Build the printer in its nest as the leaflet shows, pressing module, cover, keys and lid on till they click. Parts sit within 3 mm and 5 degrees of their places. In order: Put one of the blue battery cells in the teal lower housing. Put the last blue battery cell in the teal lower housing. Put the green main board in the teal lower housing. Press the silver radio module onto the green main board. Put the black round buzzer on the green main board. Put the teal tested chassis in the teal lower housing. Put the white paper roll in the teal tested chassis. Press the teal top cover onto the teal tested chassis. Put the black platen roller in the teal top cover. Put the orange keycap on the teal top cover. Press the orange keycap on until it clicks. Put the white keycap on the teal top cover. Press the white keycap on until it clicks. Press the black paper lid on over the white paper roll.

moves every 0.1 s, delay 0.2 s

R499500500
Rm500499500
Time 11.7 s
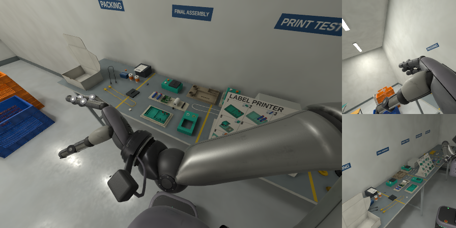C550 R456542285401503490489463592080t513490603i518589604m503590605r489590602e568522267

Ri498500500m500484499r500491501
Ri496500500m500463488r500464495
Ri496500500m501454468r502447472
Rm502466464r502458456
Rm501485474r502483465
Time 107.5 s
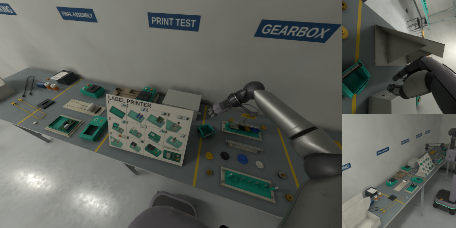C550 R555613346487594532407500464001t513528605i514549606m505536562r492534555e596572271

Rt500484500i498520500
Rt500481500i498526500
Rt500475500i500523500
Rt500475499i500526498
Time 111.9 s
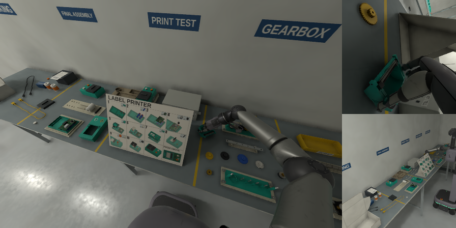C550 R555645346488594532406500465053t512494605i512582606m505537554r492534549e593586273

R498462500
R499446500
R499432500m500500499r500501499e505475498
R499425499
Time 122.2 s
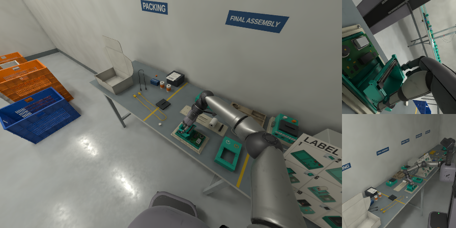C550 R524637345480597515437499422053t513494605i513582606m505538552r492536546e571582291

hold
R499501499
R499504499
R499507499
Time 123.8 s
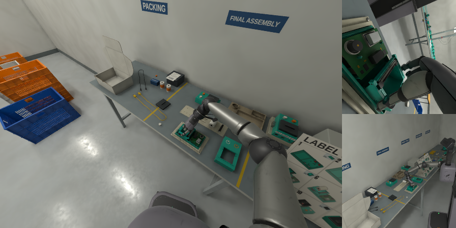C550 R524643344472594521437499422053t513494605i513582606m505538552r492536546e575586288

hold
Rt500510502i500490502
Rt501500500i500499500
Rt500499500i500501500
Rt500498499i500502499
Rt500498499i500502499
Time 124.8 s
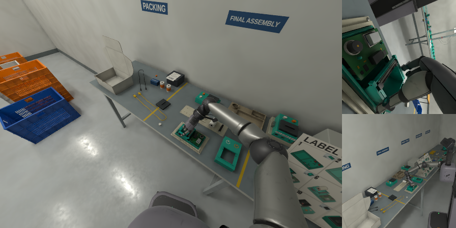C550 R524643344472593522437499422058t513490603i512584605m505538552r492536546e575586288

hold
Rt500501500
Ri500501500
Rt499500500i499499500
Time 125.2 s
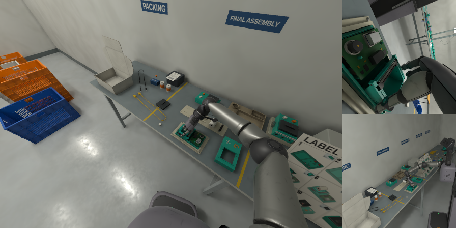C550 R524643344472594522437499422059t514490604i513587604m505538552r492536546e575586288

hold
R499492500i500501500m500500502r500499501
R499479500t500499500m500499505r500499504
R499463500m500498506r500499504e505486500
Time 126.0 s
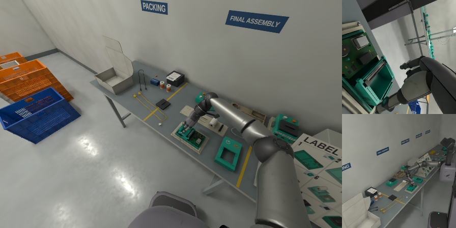C550 R524630344472593522437500422060t513490603i513589604m505536560r492534552e577580287

R499487499
hold
hold
hold
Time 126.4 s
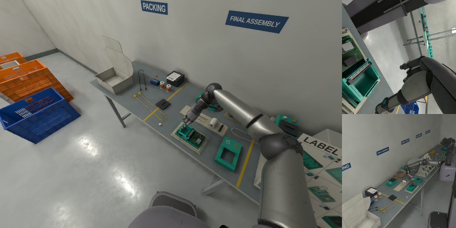C550 R524621344472593522437500422060t513490603i513588604m505536562r492534555e578577287

hold
hold
R499500500
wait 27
B501503499
B503511495
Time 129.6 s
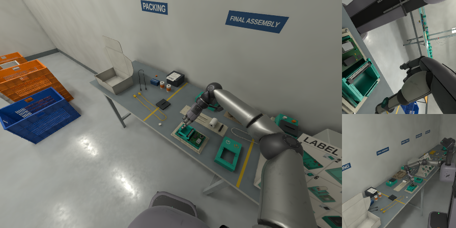C550 R524622344472593522437499422060t513490603i513588604m505536562r492534556e578577287

B507523490
B511536485
B515547481
B517554477
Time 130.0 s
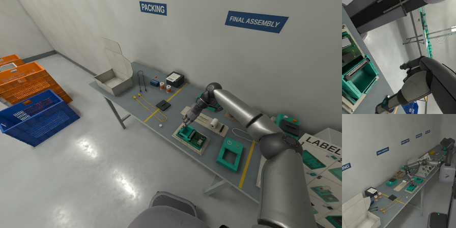C550 R523622344472593522437499422060t513490603i513588604m505536562r492534556e576577288

B519559475
B520561474
B520560474
B518557476
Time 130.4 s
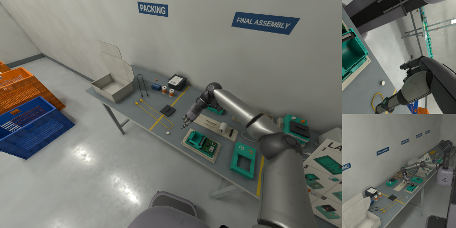C550 R524622344472593522437500422060t513490603i513588604m505536562r492534556e578577288

B516551478
B514543482
B510533486
B506521491
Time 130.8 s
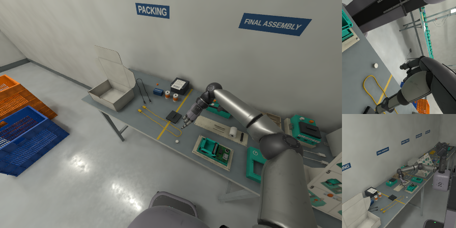C550 R524622344472594522437500422060t513490603i513588604m505536562r492534556e579577287

hold
hold
hold
hold
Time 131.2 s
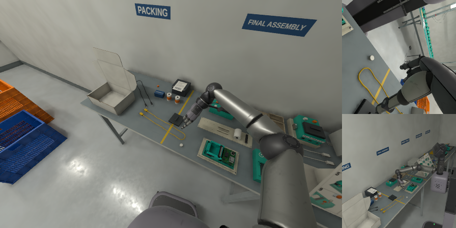C550 R524622344472594522437500422060t513490603i513588604m505536562r492534556e578577287

hold
hold
hold
hold
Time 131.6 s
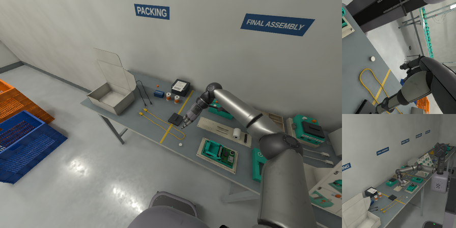C550 R524622344472594522437499422060t513490603i513588604m505536562r492534556e578577287

hold
R503500499500505500500t500507501i500496501
R508500499500511500500t500508501i500495501
R516501498500519500500i500495501
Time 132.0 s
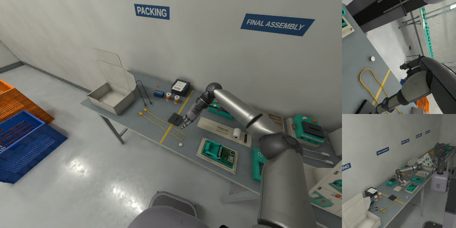C550 R524622344472594522436499423057t513491604i513586605m505536562r492534556e578577287

R522502497500526500500t500506501i500496501
R527502497500532500500t500522501i500481501m500500498r500500498
R530503497500536500500t500503500i500501499m500500501r499500500
R532503497500538500500t500515499i500491500m500500499r500500499e533498464
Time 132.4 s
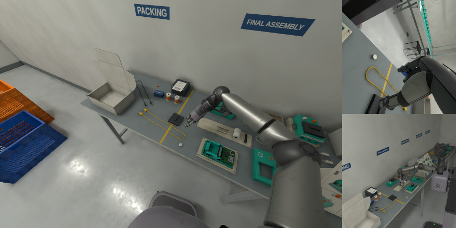C550 R532623343480594529417500444038t513504605i513573608m505536561r492534555e588577279

R532503498500539500500t500489499i500513497m500500501r500500501e530498462
R531503498500539500500i500512497e525496465
R531502498500539501500i500513497e521494467
R531503498500539501500i500507497
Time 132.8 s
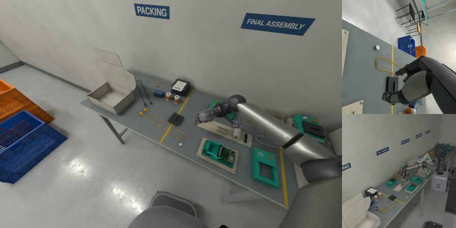C550 R544624343496594535401500489039t513503605i513573608m505536562r492534555e599576266

R532503499500539500500i500505498
R531503499500539500500
R531503499500539500500
R531503499500539501500e507494482
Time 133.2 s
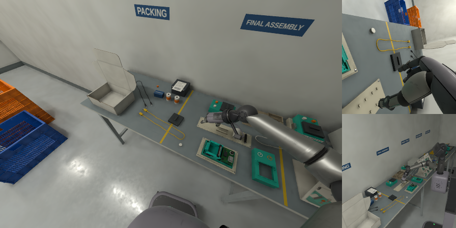C550 R555626343510594534405499531047t513498605i513580606m505536562r492534556e603574258

R532503500499539501500
R532503500499539500500
R533503501500539500500
R532503501500539500500
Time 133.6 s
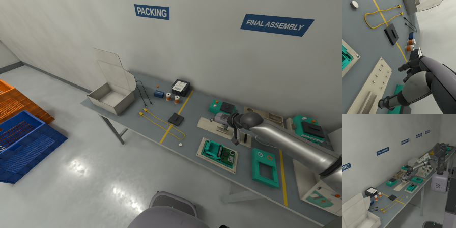C550 R568627342525594523434499575047t513498605i513581605m505536562r492534556e606570251

R533503501500540500500
R533503500500540500500e499506504
R533503501500540500500
R533503501500539500500
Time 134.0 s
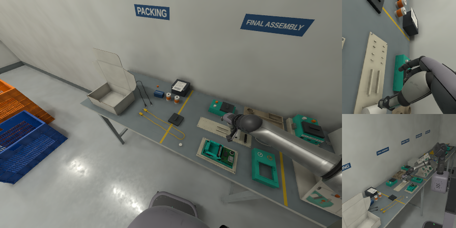C550 R581628342533594508476500597047t513498605i513581605m505536562r492534556e606571251

R533503501500539499500
R532503500500538499500
R530504500500535500500
R522507500500526500500
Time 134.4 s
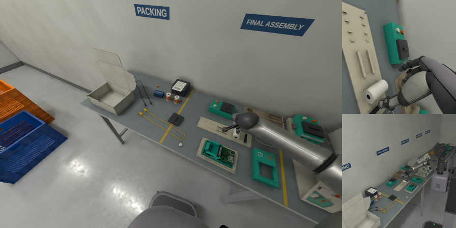C550 R593630341533594492524500597047t513498605i513581605m505536562r492534556e605571255

R514511500500516500500
R505509500
hold
hold
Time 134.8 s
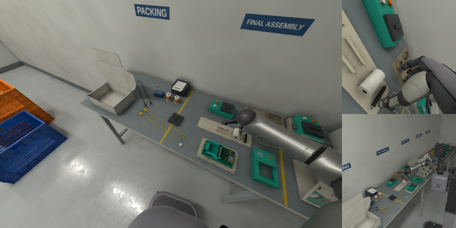C550 R599633341530594484547500588047t513498605i513581605m505536562r492534556e603572259

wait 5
R499498500
hold
hold
hold
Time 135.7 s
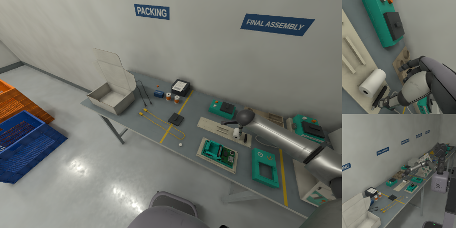C550 R599633341530594484547500588047t513498605i513581605m505536562r492534556e603572259

R500508499e501506500
R500516498500500499500e499510501
R500522497
R500521498
R500518499
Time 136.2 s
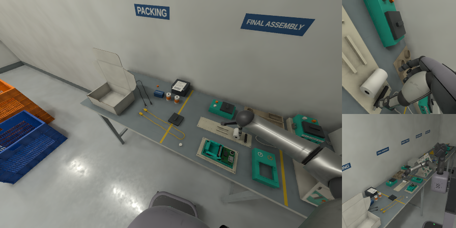C550 R599637341530594484547500588047t513498605i513581605m505536562r492534556e603575259

R499513500
R499507500
hold
hold
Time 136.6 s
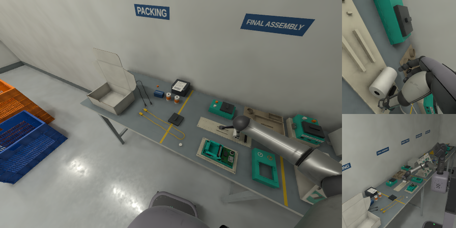C550 R600643341531594484547500588047t513498605i513581605m505536562r492534556e602576260

hold
Rt500504500i500496500
Rt500505500i500495500
Ri500495500
Rt500504500i500495500
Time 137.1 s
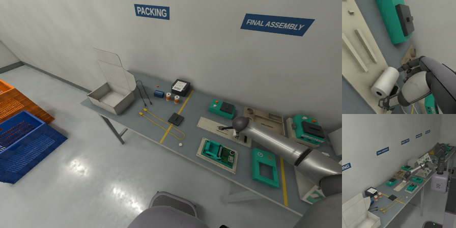C550 R600643341531594484547500588042t513501605i513577605m505536562r492534556e602577260

Rt500504500i500495500
Rt500504500i500495500
Rt500503500i500495500
Rt500501500i500497500
Rt500507500i500492500m500500499r500500498
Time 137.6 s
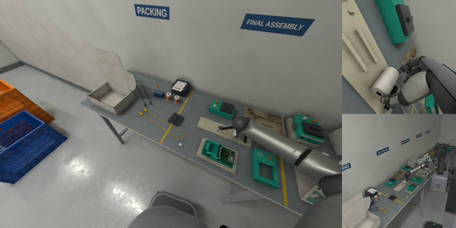C550 R600643341531594484547500588036t513505605i513571605m505536562r492534556e602577260

Rt501513499i501487499m500500497
R499497500t501515499i501486499r500500497
R499486500t500516499i501485498m500500497
R496474498m500500497r500500498
R484466490r500500498
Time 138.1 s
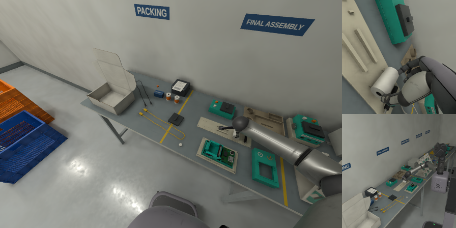C550 R600642341531594484547500588034t513507604i513570605m505536559r492534553e602576260

R468466481t501516499m500500497r500500498
R451475472e502494496
R441485467m500500498r500500498
R437493464
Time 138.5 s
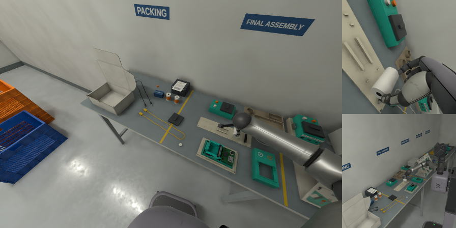C550 R590631335531594484547499588034t513506605i513569605m505536555r492534550e603572258

R436496463m500501498r500501498
R438496464
R444497468e488502522
R459503477e489506519
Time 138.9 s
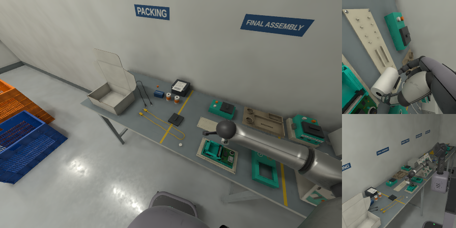C550 R571630325531594484547499588034t513506605i513569605m505537553r492534548e602572260

R475509486m500501500r500501499
R489509493
hold
R498501499
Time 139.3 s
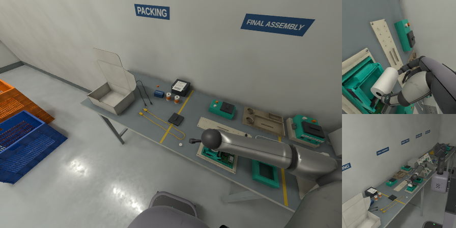C550 R558631317531594484547499588035t513506605i513569605m505538553r492536547e598573267

hold
hold
R499500499499501500500
R499501499
R499502499
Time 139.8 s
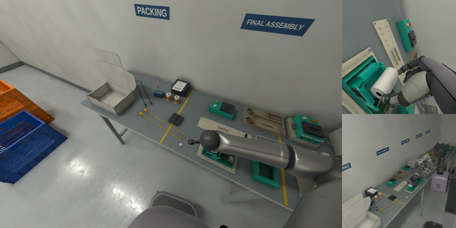C550 R557632316531594484547500588035t513506605i513569605m505538553r492536547e598573268

R499504499
R499508499
R499513500
R499515500
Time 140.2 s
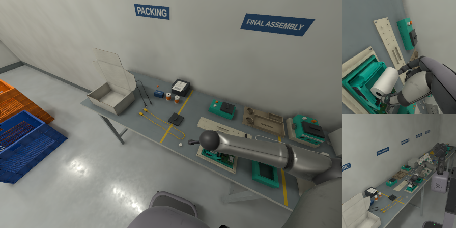C550 R557633316530594483548500588035t513506605i513569605m505538553r492536547e598574268

R499514500
R499511500
R499508500
R499505501
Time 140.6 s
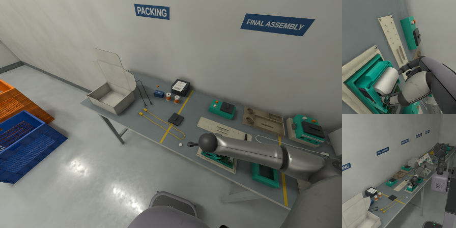C550 R557639316530594483548500588035t513506605i513569605m505538553r492536547e597576268

R500502501
R500500501
hold
hold
Rt500508500i500493500
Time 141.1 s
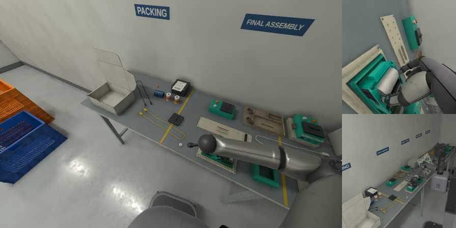C550 R558640317530594483548500588035t513506605i512569605m505538553r492536547e597577269

Rt500501500i500500501
Rt500498500i500501500
Rt500497500i500502500
Rt500496500i500503500
Rt500495500i501507500m500499502r500499502
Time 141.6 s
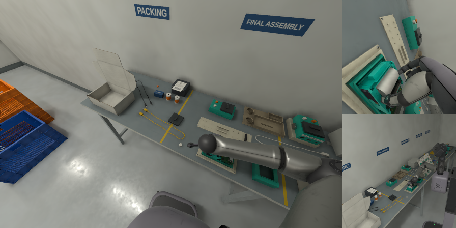C550 R558640317530594483548500588038t513504605i512571605m505538553r492536547e597577269

Rt500498500i501507500m500499505r500499504
Rr500498505
R499494500t500501500i500501500m500500505r500499505
R499483500i500499500m500500505r500500504e502497497
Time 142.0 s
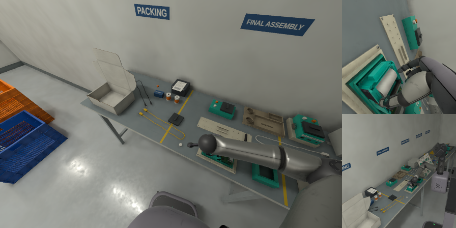C550 R558640317530594483548500588045t513500605i513578606m505537556r492535550e597577269

R499471500r500500503e503491496
R499463499
R499464499e503476496
R499470500e499476499
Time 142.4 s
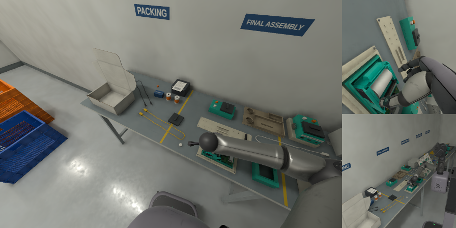C550 R558634317530594483548500588044t513501605i513578606m505537562r492534555e598574267

R498481500e500482499
R498490500500500500500
hold
hold
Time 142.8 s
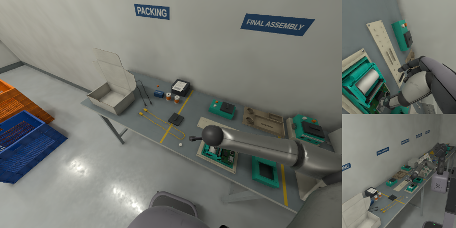C550 R558624317530594483548500588044t513501605i513578606m505537562r492534555e598568267

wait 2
Rt500496500i500505499m500500505r500500501
Rt500486497i502516494m499510521r499501513
Rt499477492i504526488m498539534r498521536
Rt499475487i504525487m498566524r498553539
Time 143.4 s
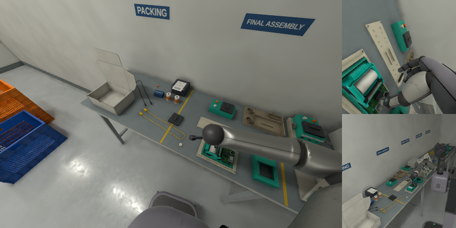C550 R558623317530594483548500588048t512498605i513581605m505537566r492533556e598567267

Rt499482488i503517490m499562505r499574515
Rt501490492
hold
Rt501498497r500509495
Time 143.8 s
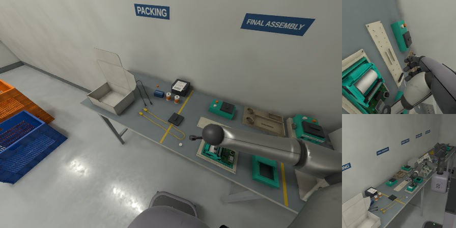C550 R558623317530594483548500588080t512472593i517609591m503603595r489595596e598567267

R499498499t500502502i500494505m500496504r500497503
R501487499t500504504m500496504r500496504
R505478498500497500500t500504504i500493505m500495504r500495504
R517482493500487501500t500504503i500495503m500495504r500495504
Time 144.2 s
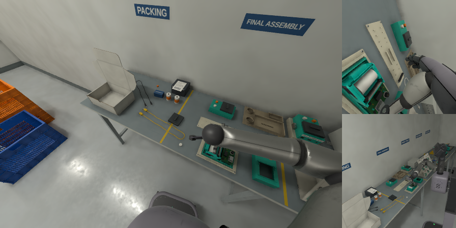C550 R558623316530594483548500588080t513470591i518607593m503608593r490608590e598566266

R529495488500475502500m500495503
R540507484500467503500t500502501m500497502
R545512482500463504500t500503502
R547514482500462504500t500502501i500498501m500499500
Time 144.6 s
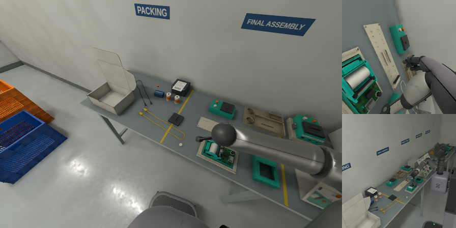C550 R565619314531594489531501595080t513475595i517601597m503602598r490602595e607566248

R547515482500462504500t500511506i500492504m500495502
R546515483500462503500t500502501i500499501m500500501
R546514484500463503500t500499499i500503499m500501500
R546514485500464503500i500504498
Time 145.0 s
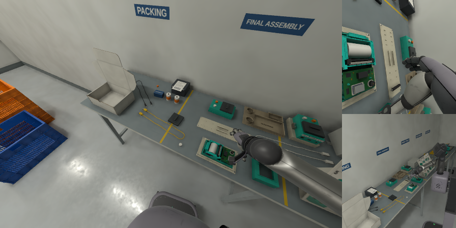C550 R581624308528596502485503599080t513481599i517596599m503599599r490602595e609574216

R546513486501465503500m500501499
R546514485501464503500
R547514485500463503500
R545514485500463503500
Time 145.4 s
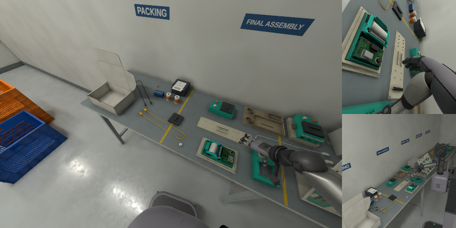C550 R596629303522597511449502586080t513478597i517600597m503601598r490602595e606577207

R543513487501465504500
R533513490501472503500
R520515494501482502500
R509512497
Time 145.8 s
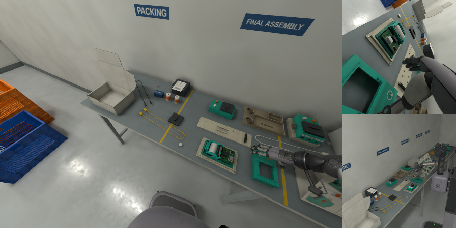C550 R612634298510598519417498556080t513478596i517600597m503601598r490602595e607576210

hold
R500502499500499499500
R499500500
hold
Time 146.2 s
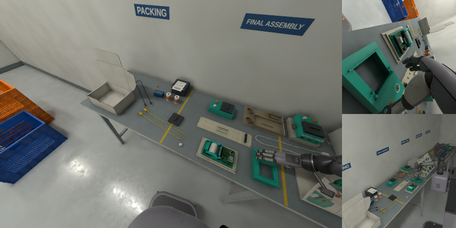C550 R617639296505598521409496542080t513478596i517600597m503601598r490602595e608575216

hold
hold
R499508500
R498516501
R499522501499500500500
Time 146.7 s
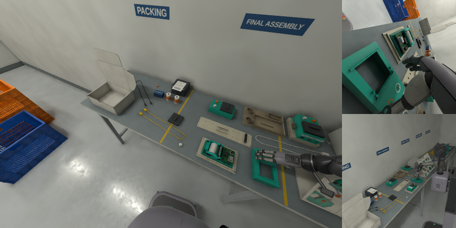C550 R617639296506598521409497541080t513478596i517600597m503601598r490602595e608575216

R499521502
R499518501
R499513500
hold
